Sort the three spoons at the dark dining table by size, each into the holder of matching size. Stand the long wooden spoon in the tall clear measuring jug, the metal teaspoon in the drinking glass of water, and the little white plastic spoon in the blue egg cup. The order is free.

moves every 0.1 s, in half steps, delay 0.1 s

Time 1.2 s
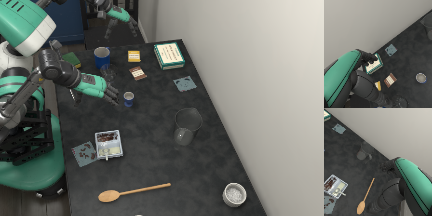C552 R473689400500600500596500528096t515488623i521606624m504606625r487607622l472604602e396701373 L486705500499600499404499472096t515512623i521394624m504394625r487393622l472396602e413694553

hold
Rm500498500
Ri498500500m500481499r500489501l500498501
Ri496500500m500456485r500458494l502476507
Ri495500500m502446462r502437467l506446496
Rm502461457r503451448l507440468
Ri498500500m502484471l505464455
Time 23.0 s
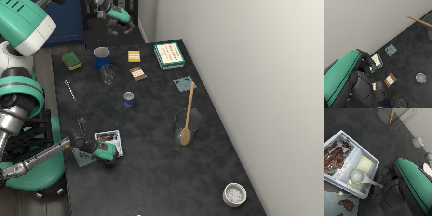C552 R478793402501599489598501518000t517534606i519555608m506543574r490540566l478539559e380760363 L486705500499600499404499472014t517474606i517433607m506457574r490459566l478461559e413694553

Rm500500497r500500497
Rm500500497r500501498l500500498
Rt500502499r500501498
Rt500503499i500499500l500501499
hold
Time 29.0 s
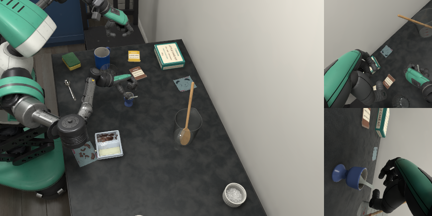C552 R502775481572558462549497587016t517525606i517569608m507543574r490541565l478539559e451727395 L483711501499600499401499490014t517474606i517433607m506457574r490459566l478461559e413699563

R493448493500498500500 L463558516498562500500
R514448477 L465560513498560502500
R536446460e472502458 L467558513500560502500
R551448447 L467558511500562500500
R561450440 L465558509500562500500e488558543
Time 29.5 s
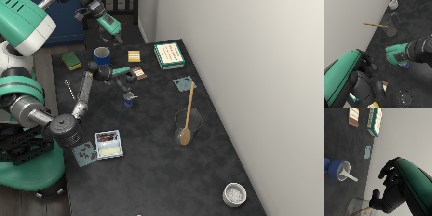C552 R503761477572558463548497588016t517525606i517569608m507543574r490540566l479539560e447723390 L473727506500600499411500545014t517474606i517433607m506457574r490459566l478461559e411714583

R565450440 L462556506500560502500e489550533
R565450440 L462556504500560502500
R564450438 L462558500500560502500
R564450438 L461558496500560500500
R562450438 L459558494500562500500
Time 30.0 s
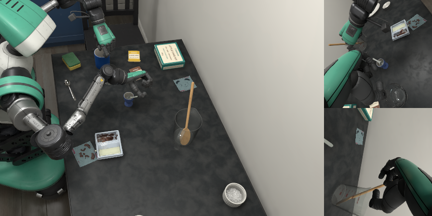C552 R520748461572559463548497588016t517525606i517569608m507543574r490540566l479539560e439724381 L463742508500600500449500586014t517474606i517433607m506457574r490459566l478461559e409729592

R562450438 L459558490500562502500
R559454442e498502498 L458558486500560502500e510540495
R537472464 L458558484500560500500e511536491
R513490489 L456558480500562500500e517538484
L456556476500562500500e520536478
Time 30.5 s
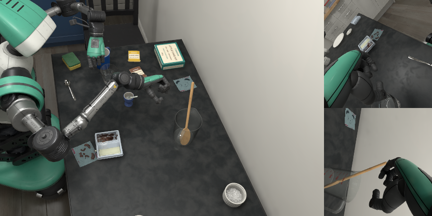C552 R535737446572559463548497588016t517525606i517569608m507543574r490540566l479539560e437724380 L452758505500600500504500600014t517474606i517433607m506457574r490459566l478461559e411742591

L455558474500560500500e522534474
L453558470500560500500e523532470
L453558468500560502500e527532463
L455556466500560502500e528530457
L454554462500558500500e528528453
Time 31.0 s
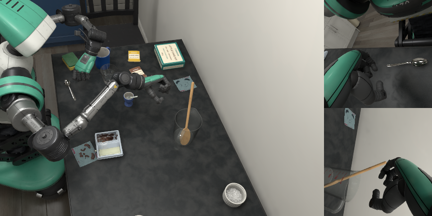C552 R536736446572558463548496588016t517525606i517569608m507543574r490540566l479539560e437724380 L440774497500600499558501582014t517474606i517433607m506457574r490459566l478461559e417751584

L454552458500554500500e527526449
L458546458500548500500e525522447
L475526472500528500500
hold
L498500500500500500500
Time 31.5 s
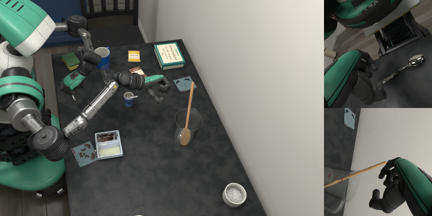C552 R536736446572558463548496588016t517525606i517569608m507543574r490540566l479539560e437724380 L429787487499600499587501548014t517474606i517433607m506457574r490459566l478461559e424757571

hold
L500502500t500498500i500502500
L496522500
L492542503t501493498i501506497m500500497r500500498l501500498
L492548505t500499500i500501500m500499500r500501500l501500500
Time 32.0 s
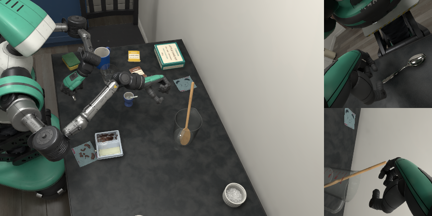C552 R536736446572558463548496588016t517525606i517569608m507543574r490540566l479539560e437724380 L429789487499600500588501548012t517472606i517434607m506457574r490459566l478461559e424758571

L494544503t501496499i501505499m500500499r500500499l500500499
L496536500t500502502i500498502m500500502r500500501l500500501
L498526500t500502501
L498514502
L500506502i499498501
